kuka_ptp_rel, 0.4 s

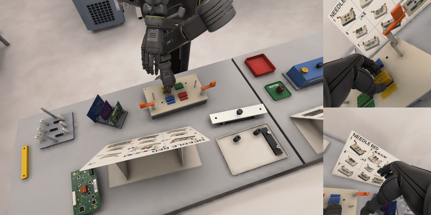R joints 141 11 -114 102 100 -67 86, 473 37 343, 0 0 -100, 100 0 0, 81, tips 13 -10 103, 18 89 104, 3 90 105, -11 90 102, -24 88 86. L joints 117 3 -132 123 70 -74 150, 411 44 80, -1 2 -100, -88 -48 -1, 19, tips 13 -22 105, 20 -54 105, 6 -54 105, -8 -35 47, -18 -35 42. Torso joints 736. Base. Camera 875 169 794, -44 -16 -89, -22 97 -7

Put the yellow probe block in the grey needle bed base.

R: PTP_REL {A1 -0.09, A2 -0.04, A3 -0.03, A4 -0.14, A5 0.00, A6 0.01, A7 -0.09}
L: PTP_REL {A1 -0.78, A2 -0.29, A3 -0.38, A4 -0.46, A5 -0.61, A6 0.05, A7 0.31}
L: GRIP(4.4)
